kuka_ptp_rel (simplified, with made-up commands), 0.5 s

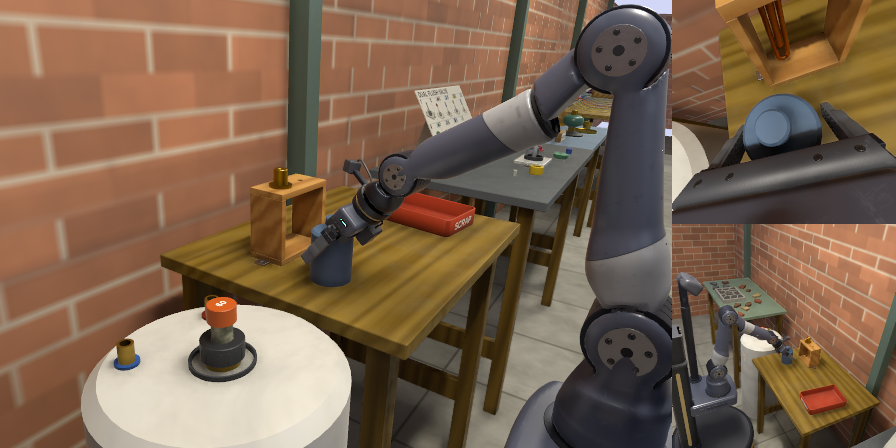R joints 1 18 103 1 18 -1, 564 -7 40, 66 0 -75, -1 -100 0, 102. Torso joints 278. Base. Camera 76 725 402, 51 -79 -34, -83 -55 5

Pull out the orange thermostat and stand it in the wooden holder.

PTP_REL {A1 -0.25, A2 -7.82, A3 0.57, A4 -0.76, A5 7.25, A6 0.93}
GRIP(101.9)
